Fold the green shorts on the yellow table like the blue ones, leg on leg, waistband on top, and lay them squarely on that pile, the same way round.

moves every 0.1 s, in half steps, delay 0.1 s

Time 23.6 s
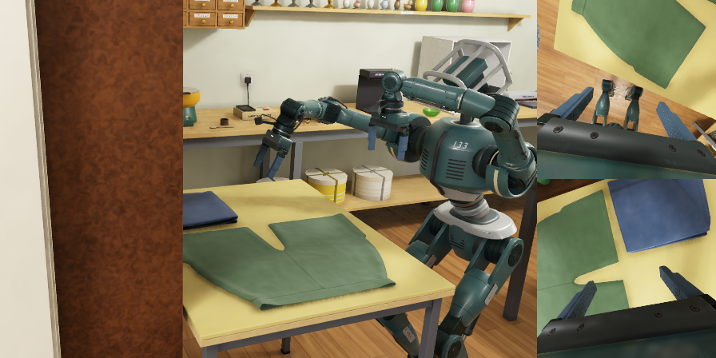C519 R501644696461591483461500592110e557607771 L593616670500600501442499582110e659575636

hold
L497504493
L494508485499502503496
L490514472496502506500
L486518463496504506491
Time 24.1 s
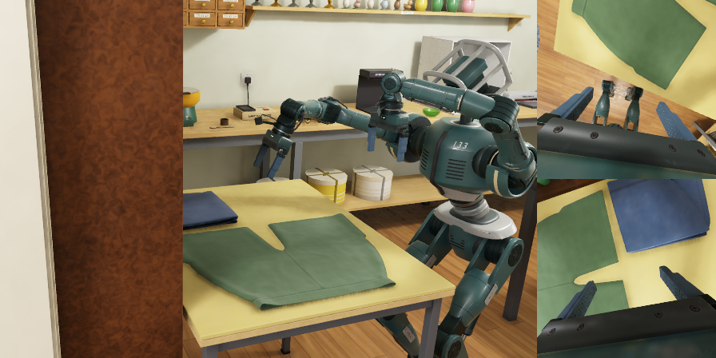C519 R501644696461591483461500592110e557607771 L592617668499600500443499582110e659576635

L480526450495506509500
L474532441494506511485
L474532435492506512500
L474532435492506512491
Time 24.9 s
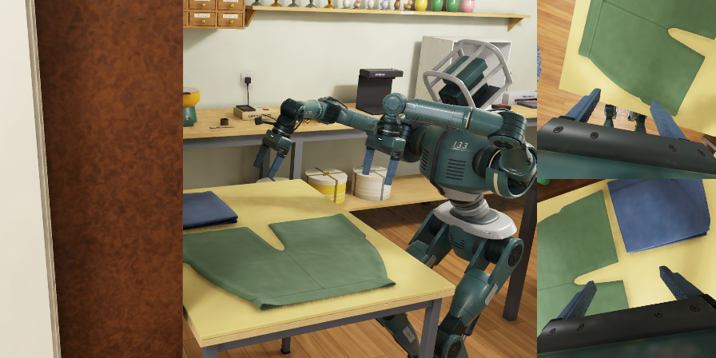C519 R501644696461591483461500592110e557607771 L582629644484598492450498586085e662584625

L473532433492506512500
L474532435492506512495
L474532435492506512500
L474532435492506512495
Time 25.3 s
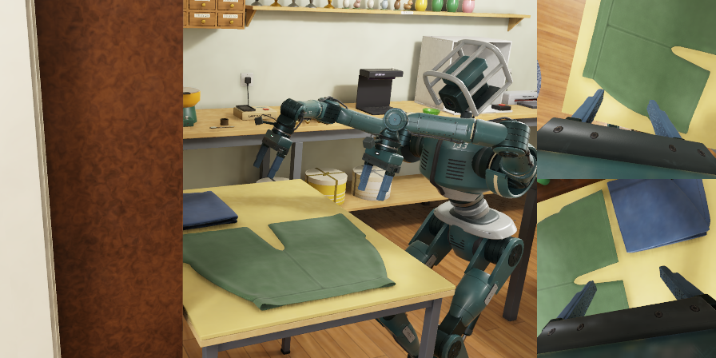C519 R501644696461591483461500592110e557607771 L576636630475596488454499589075e663589620

L474532435492506512500
L475532439494506511497
L477526447494506511500
L482520458495506509500
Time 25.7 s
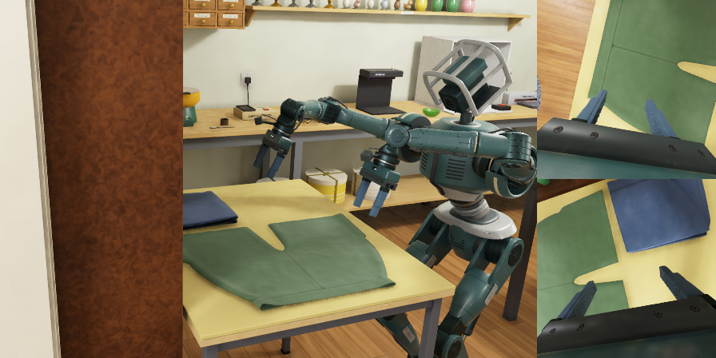C519 R501644696461591483461500592110e557607771 L571643617466593485458499591067e664595616

L487514471496504506500
L493510479
L495506489
hold
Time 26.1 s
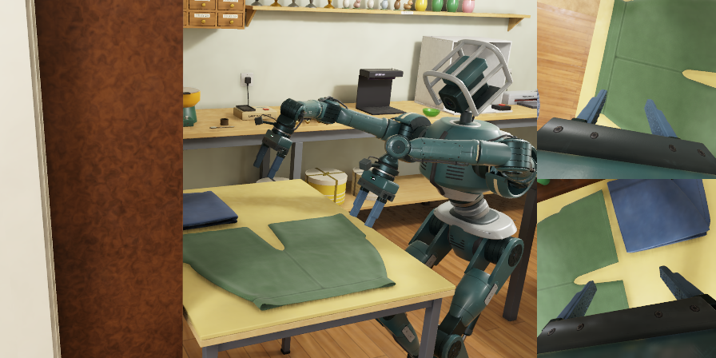C519 R501644696461591483461500592110e557607771 L568647610462591484461500592067e664599615

hold
hold
B501500500
B509500500
B524500501
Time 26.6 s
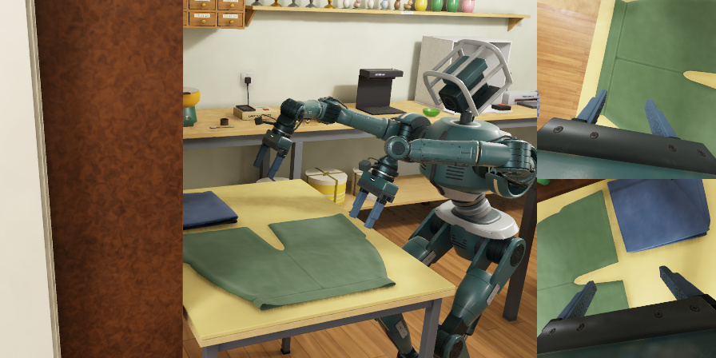C519 R501644696461591483461500592110e557607771 L567647609461591484460500592067e664599615

R497502499 L499502498500500500500 B540500501
B550500502
B551499501
B545499501
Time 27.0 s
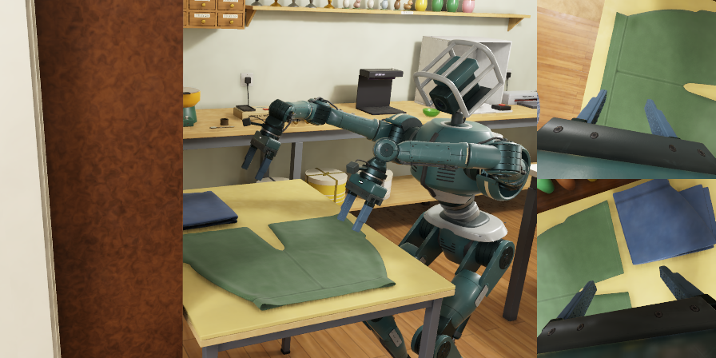C519 R490644687461590483460500592110e545607763 L556647601461591483460500592067e653599606

B532500501
L501498502 B515500501
hold
B498500500
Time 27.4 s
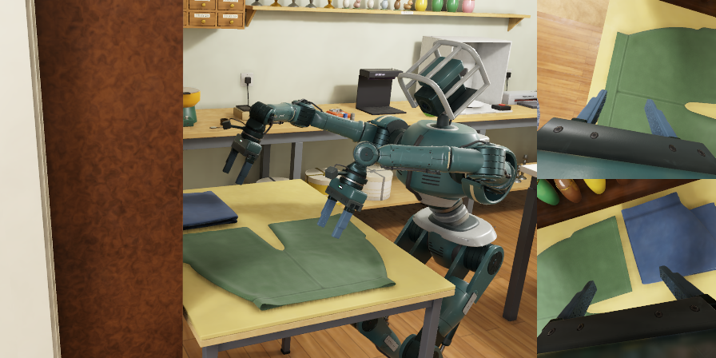C519 R477645678461591483460500592110e533607754 L544647592462591483460500592067e641599598

B500500500
B503500500
B505500500
B506500500
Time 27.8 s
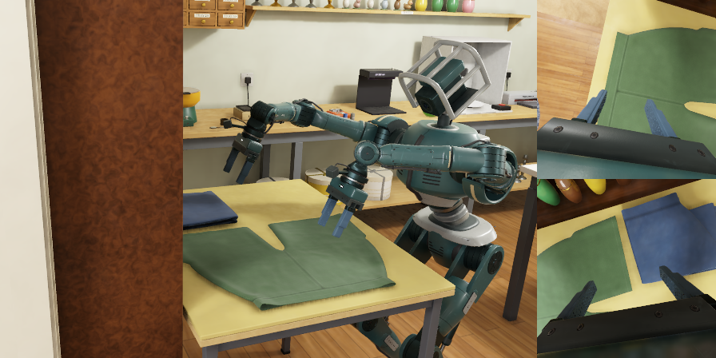C519 R478644678461591483460500592110e533607754 L544647592461591483460500592067e641599598

B507500500
B507500500
B507500500
B508500500
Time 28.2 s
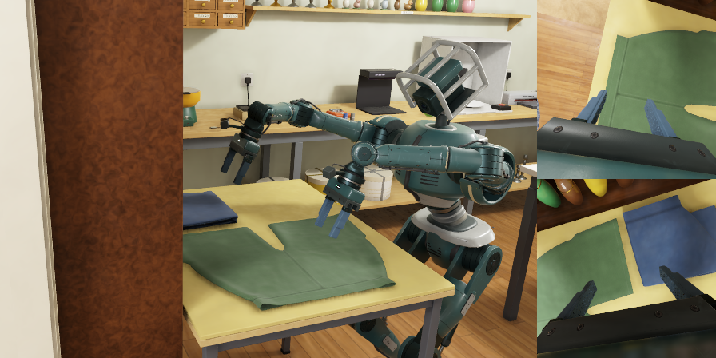C519 R476644677461591483460500592110e531607753 L542647591461591483460500592067e639599597

B509500501
B510500501
B510500500
B510500500
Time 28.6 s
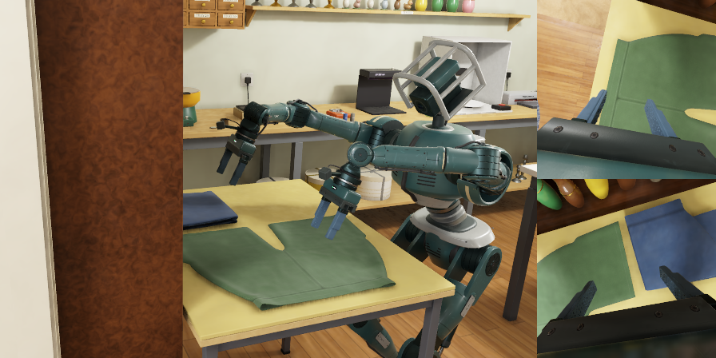C519 R473644674461591483460500592110e528607750 L540647588461591483460500592067e636599594

B510500500
B511499500
B511499500
B511500501
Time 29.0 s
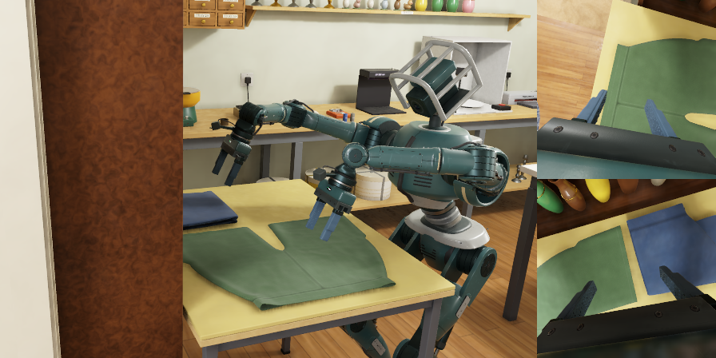C519 R469644672461591483460500592110e524607748 L536647586461591483460500592067e632599592

B511500501
B511500500
B511500500
B511500500
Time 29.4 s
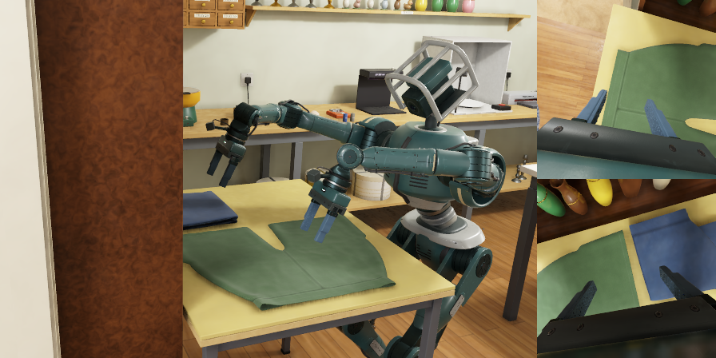C519 R465644669461591483460500592110e520607745 L532647583461591483460500592067e629599589

B510500501
B510500500
B509500500
B509500500
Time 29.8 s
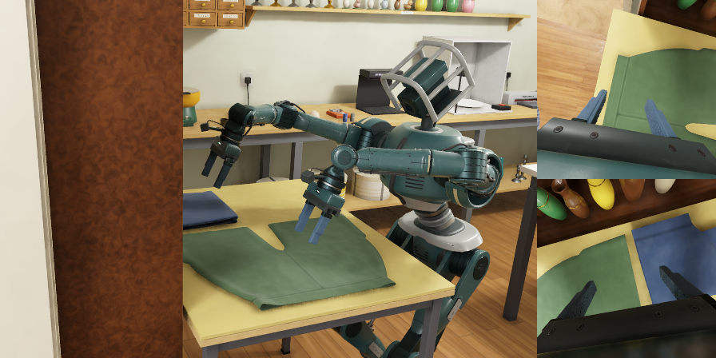C519 R462644666461591483460500592110e516607742 L529647580461591483460500591067e625599587

B508500501
B507500500
B506500500
B506500500
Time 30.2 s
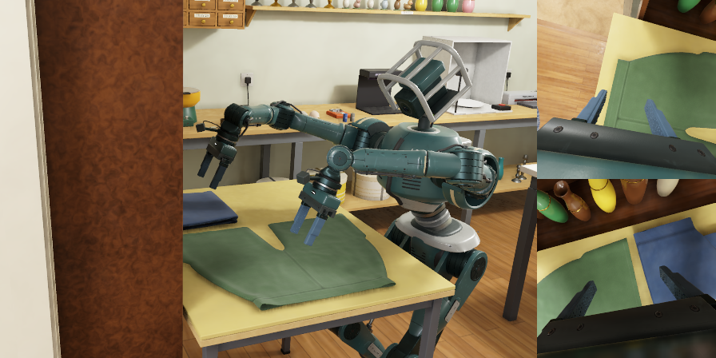C519 R459644664461591483460500592110e514607740 L526647578462591483460500591067e622599585

B505500500
B504500500
B503500500
B503500500
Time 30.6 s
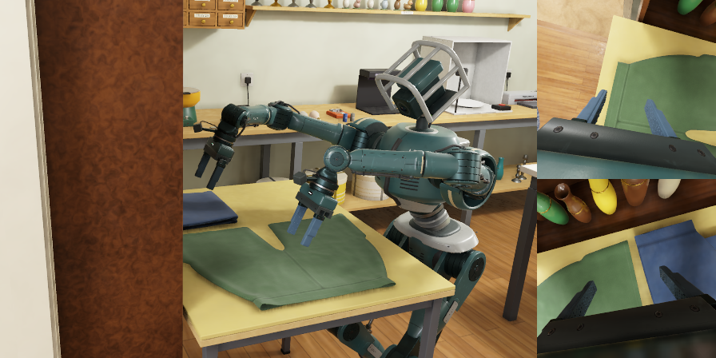C519 R457644663461591483460500592110e512607739 L524647577462591483460500591067e621599583

hold
hold
hold
hold
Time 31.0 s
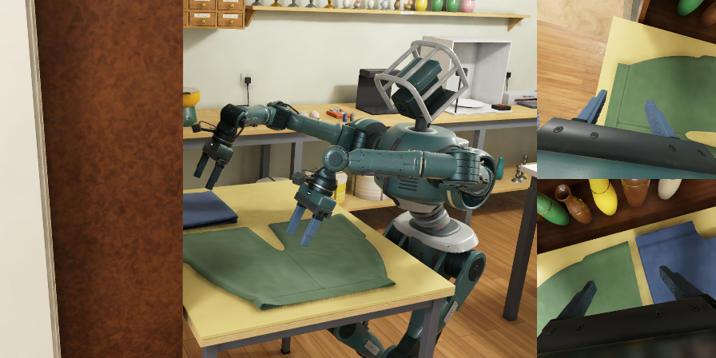C519 R457644662461591483460500592110e511607739 L524647577462591483460500591067e620599583

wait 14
R497504499 L497504499
R496508495500500500495 L495508498
R491516493 L491516495
R487522490499500503494 L490520491
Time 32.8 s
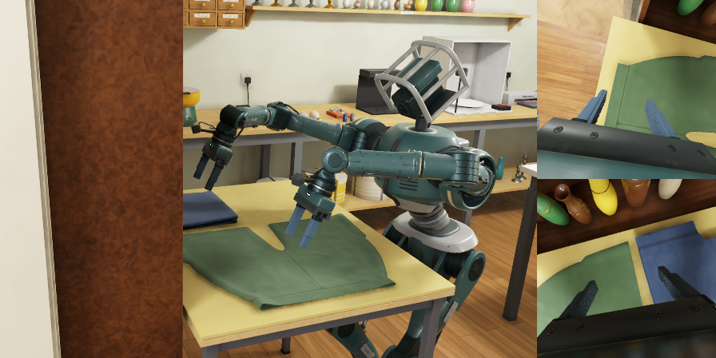C519 R456645662461591483460500592105e511607738 L523648576461591483460500591067e620599583

R484530487 L485528491
R482534484499500503494 L483532490502500499500
R479538483 L479536487
R479538483499500503495 L479536487
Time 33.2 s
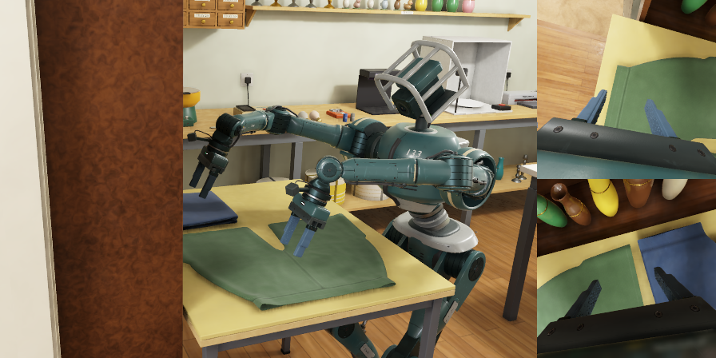C519 R452652659460590482460500592093e511610735 L520654574462591484459499591067e617603583

R479538483 L480534489501500502500
R479538483499500503494 L480534489
R478538484499500503500 L481536486
R478536484497500503494 L479534487502500499500
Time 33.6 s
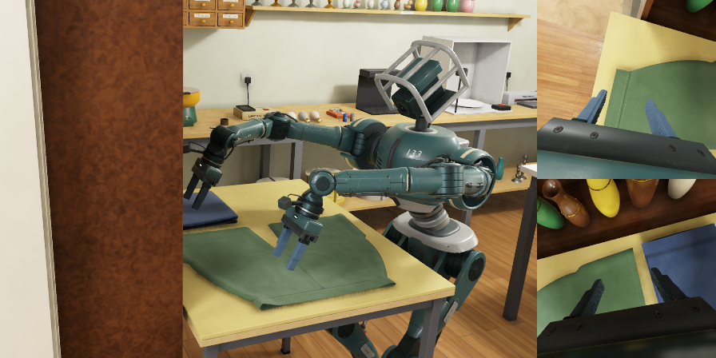C519 R448660655458589482460500591082e510614731 L515661572461591484459498591067e612607584

R480538485 L479534487
R480538485499500503495 L479534487
R479538483500500504500 L480534489
R479536483500500504494 L480536489
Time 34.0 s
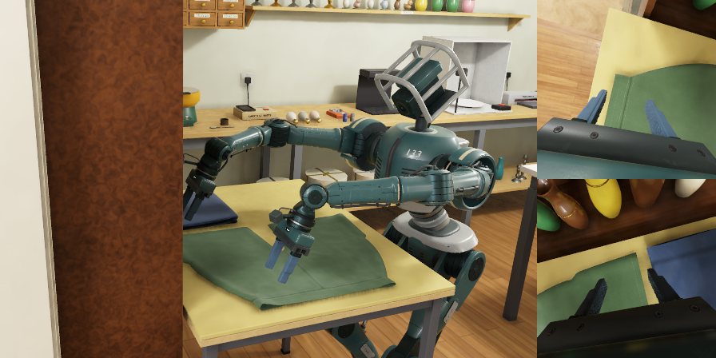C519 R444668652457588481460500592071e510618725 L511669569462591485459498591067e607613586

R479538483499500503500 L479536487
R479536483499500503496 L481534486503500501500
R481530486 L484528489
R484524489499500503500 L488522492
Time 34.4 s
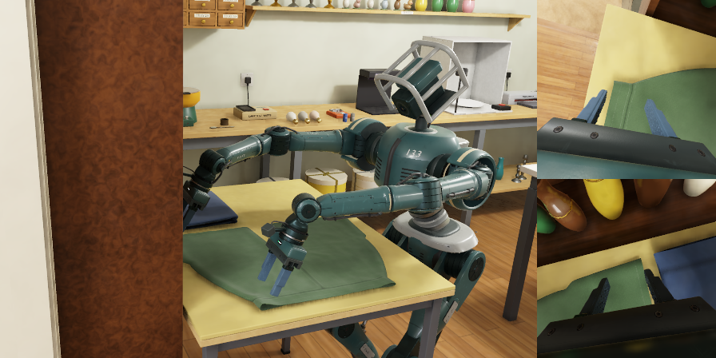C519 R439676649455587481460500592061e512623718 L507676566462591486459496591067e602619590

R490516491 L489514496
R495512493 L492512497
hold
hold
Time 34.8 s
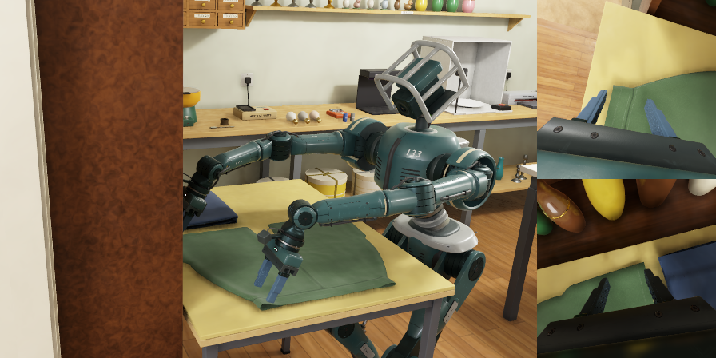C519 R437679647454587480460500592061e513626714 L505679565462591486459496591067e599622592

hold
R498500501
hold
hold
R500502500 L500502500
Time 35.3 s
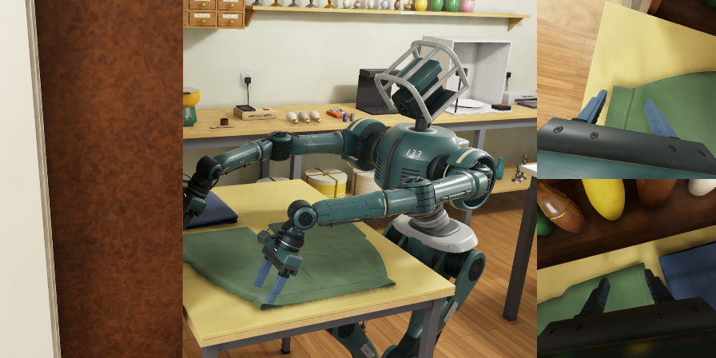C519 R437679647454587480460500592061e513626714 L505679565461591486459496591067e599623592

R500504500499500498500 L500504500
R498508501501500497500 L498510501
R498512501502500495500 L498512501501500497500
R497514499502498495500 L498514501
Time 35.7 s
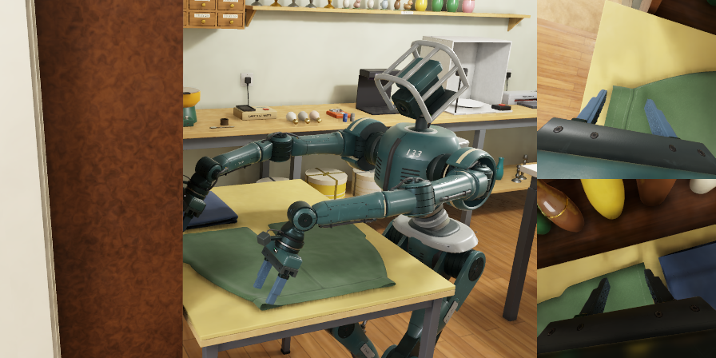C519 R437680647455587480460500591061e513627713 L505680565462591486459496591067e598623592

R498512501502500495500 L497512499
R498510501 L497508499
R500506500501500497500 L498506501
hold
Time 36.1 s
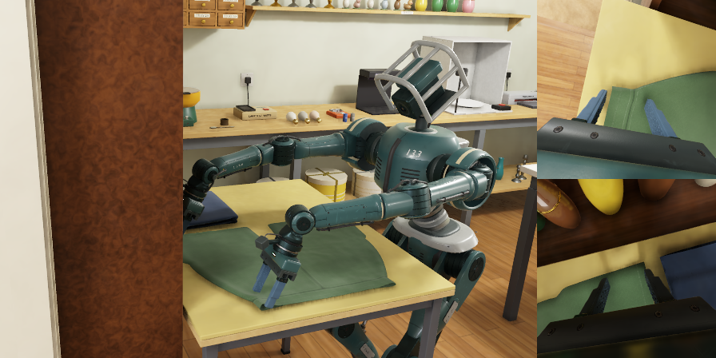C519 R437683647458589481459500591061e515629708 L504683565462592487459496591067e597625594

hold
hold
R500502500
R498504501 L500502500
R498506501 L500506500
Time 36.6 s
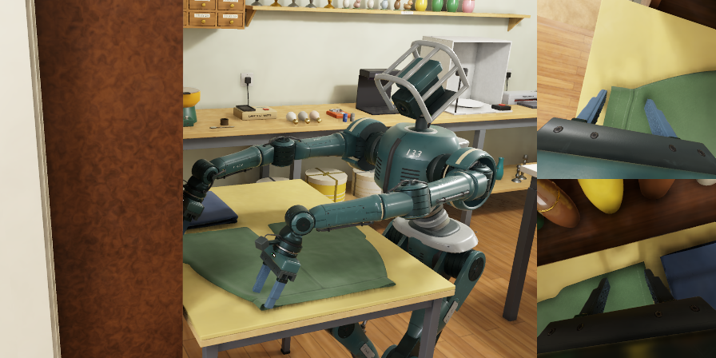C519 R437683647459589481459500591061e516629707 L504683565462592487459496591067e597625594

R499508498 L500510500
L500508500
R500506500 L500504500
L500502500
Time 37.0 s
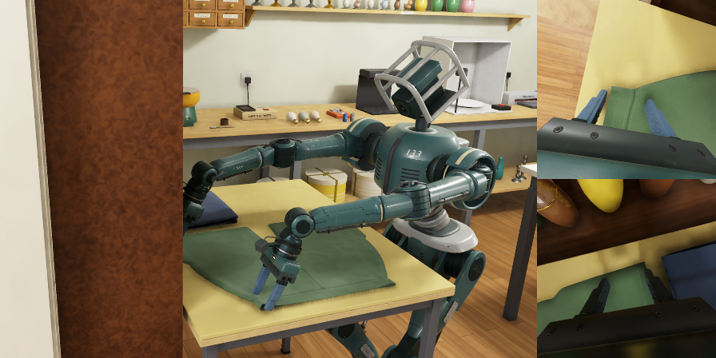C519 R437684647459589481459500591061e516630706 L504685565462592487459496591067e597626594

hold
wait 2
R500502500 L500502500
R500504500 L500504500
L500504500
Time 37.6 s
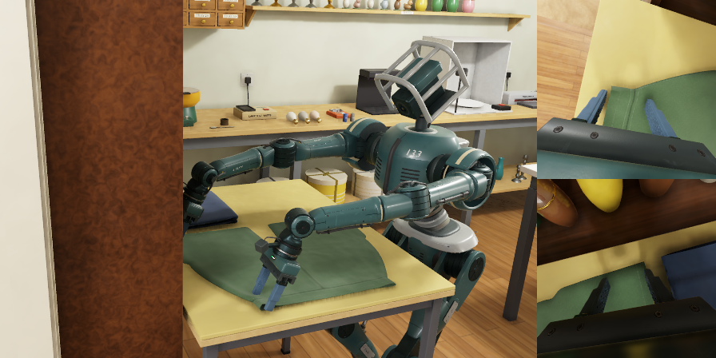C519 R436685647459589481459500591061e516630706 L504685565462592487459496591067e597626594

R500502500 L500502500
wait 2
R500502500 L500504500
R500506500 L500506500
L500506500
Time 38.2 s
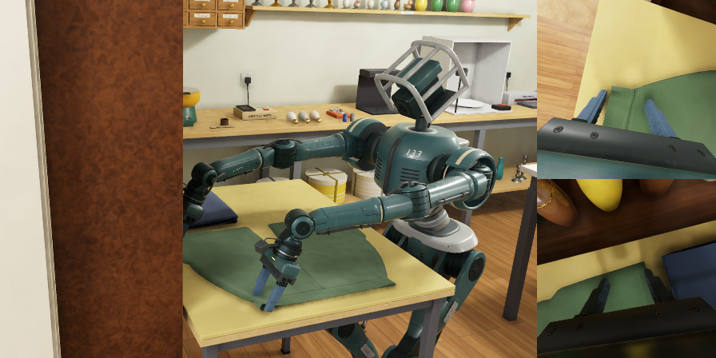C519 R437685647459589481459500591061e516630706 L504685565462592487459496591067e596626594

R499502498500500500497
hold
R500502500
hold
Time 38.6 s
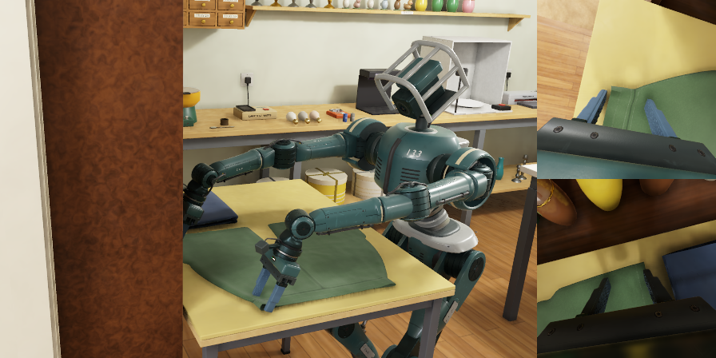C519 R437686647459589481459500591058e517631706 L504686565462592487459496591066e597627594

hold
hold
hold
R500502500500500500503
hold
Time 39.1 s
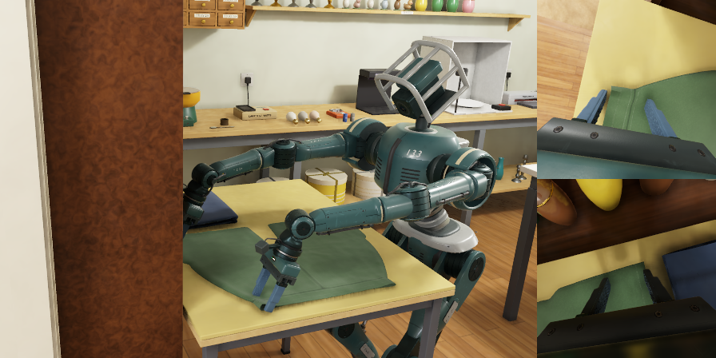C519 R437686647459589481459500591058e516631706 L504686565462592487459496591066e597627594

hold
R497502499500500500497
hold
hold
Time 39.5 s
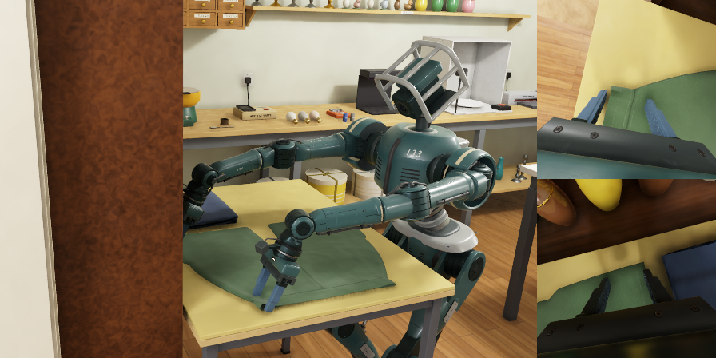C519 R436686647459589482459500591058e516631706 L504686565462592487459496591066e597627594

hold
R500506500
R500508500
R500508500500500500503
hold
